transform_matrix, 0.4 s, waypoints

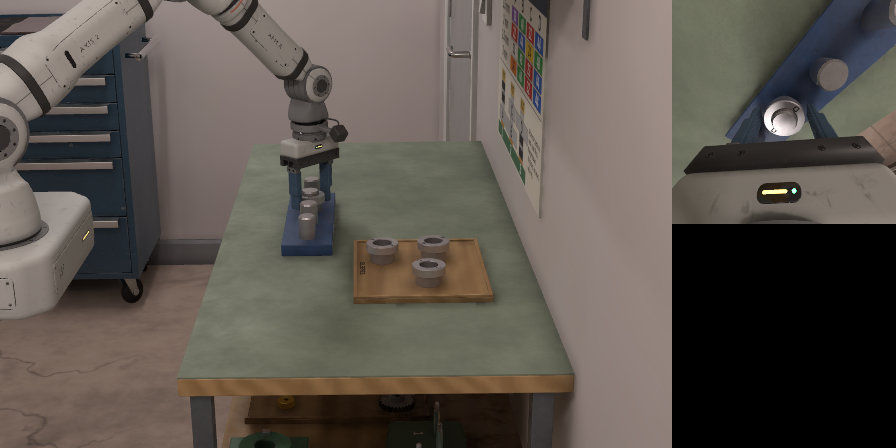R 524 436 46, 0 0 -100, -69 -72 0, 64. Base. Camera 623 -1590 703, -2 94 -33, 100 2 -2
matrix: 0.722 -0.692 -0.002 0.524 -0.692 -0.722 -0.002 0.436 0.000 0.003 -1.000 0.046; gripper: 0.064
base: 0.000 0.000 0.000

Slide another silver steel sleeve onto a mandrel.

matrix: 0.722 -0.692 -0.003 0.525 -0.692 -0.722 -0.002 0.435 -0.001 0.004 -1.000 0.070; gripper: 0.072
